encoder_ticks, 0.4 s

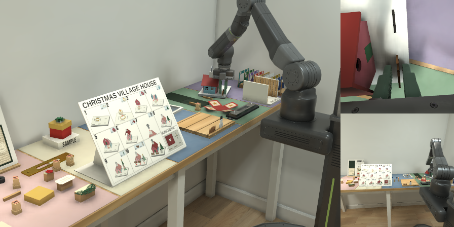R joints 19 58 74 0 48 49, 582 -245 885, -1 0 -100, -93 -37 0, 16. Torso joints 537. Base. Camera -585 1718 1580, 58 -74 -34, -79 -62 2
2260,2707,2891,2048,2596,2610,16,537,0,0,2048

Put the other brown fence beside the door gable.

2260,2681,2894,2049,2618,2610,16,537,0,0,2048
